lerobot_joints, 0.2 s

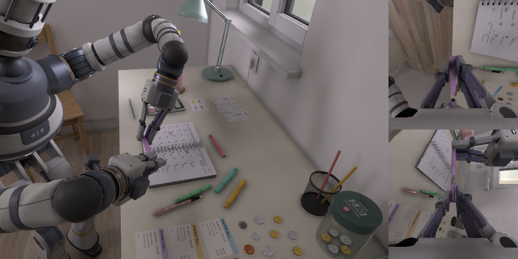R joints 112 21 114 55 130 78 -145, 540 16 195, -12 88 -45, 10 47 88, 11. L joints 149 42 68 93 -42 -75 4, 432 112 172, -10 -47 -88, 61 67 -43, 13. Torso joints 353. Camera 847 -333 635, -41 70 -59, 85 53 4
{"right_j1.pos": 112.3, "right_j2.pos": 20.8, "right_j3.pos": 114.0, "right_j4.pos": 55.4, "right_j5.pos": 130.5, "right_j6.pos": 77.7, "right_j7.pos": -144.5, "right_grip.pos": 9, "left_j1.pos": 149.4, "left_j2.pos": 42.1, "left_j3.pos": 68.5, "left_j4.pos": 92.8, "left_j5.pos": -41.6, "left_j6.pos": -75.5, "left_j7.pos": 4.3, "left_grip.pos": 11, "t1.pos": 353.5}

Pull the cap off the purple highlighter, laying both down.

{"right_j1.pos": 112.0, "right_j2.pos": 24.3, "right_j3.pos": 112.9, "right_j4.pos": 63.4, "right_j5.pos": 125.7, "right_j6.pos": 73.4, "right_j7.pos": -147.4, "right_grip.pos": 0, "left_j1.pos": 151.2, "left_j2.pos": 42.1, "left_j3.pos": 65.0, "left_j4.pos": 94.9, "left_j5.pos": -43.0, "left_j6.pos": -73.4, "left_j7.pos": 13.2, "left_grip.pos": 0, "t1.pos": 353.5}
